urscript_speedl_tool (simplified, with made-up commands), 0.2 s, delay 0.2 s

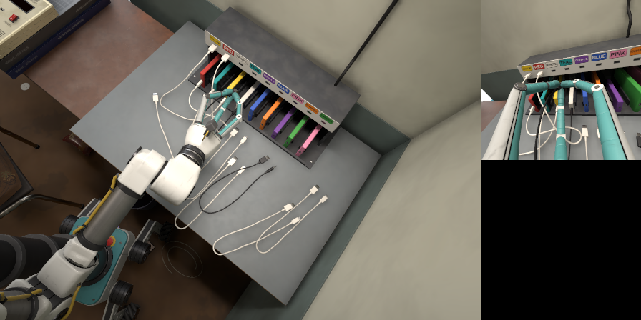R 34 686 401, 42 23 88, 59 67 -45, 4, tips 0 -9 199, 6 3 198, -9 5 199. Base. Camera 841, 8 95 31, 100 -8 0

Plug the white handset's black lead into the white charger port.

speedl(in_tool([-0.014, 0.000, 0.089, 0.33, 0.06, 0.20]), a=5)
rq_move(255)
set_thumb([-0.005, 0.004, -0.002])
set_index([0.000, 0.000, 0.000])
set_middle([0.003, -0.006, -0.002])
set_base([0.000, 0.000, 0.00])
